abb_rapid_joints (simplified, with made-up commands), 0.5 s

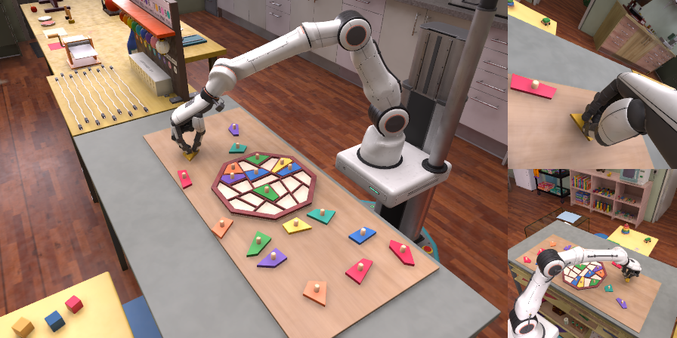R joints 26 24 89 -14 36 -3, 705 -294 42, 0 0 -100, 88 -48 0, 2, tips 21 54 177, 34 76 179, 9 78 178, -14 57 88, -30 56 80. Torso joints 376. Base. Camera 1097 796 797, -41 -69 -60, -85 52 -1
MoveAbsJ [25.5,23.9,88.5,-13.6,35.6,-2.7], v10, fine, tool0;
g_MoveTo 2.0;
Set_thumb [21.2,53.6,176.8];
Set_index [33.8,75.9,178.6];
Set_middle [9.0,77.9,178.3];
Set_ring [-14.2,57.1,88.0];
Set_little [-30.3,56.4,79.7];
Set_torso [376.1];
Set_base [0.0,0.0,0.0];

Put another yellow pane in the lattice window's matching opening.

MoveAbsJ [25.5,22.4,86.6,-13.7,39.8,-5.2], v60, fine, tool0;
g_MoveTo 0.5;
Set_thumb [22.1,58.6,175.6];
Set_index [32.9,72.6,177.6];
Set_middle [8.9,76.1,177.6];
Set_ring [-14.7,58.1,86.0];
Set_little [-29.9,56.8,78.4];
Set_base [-0.1,-0.1,0.0];
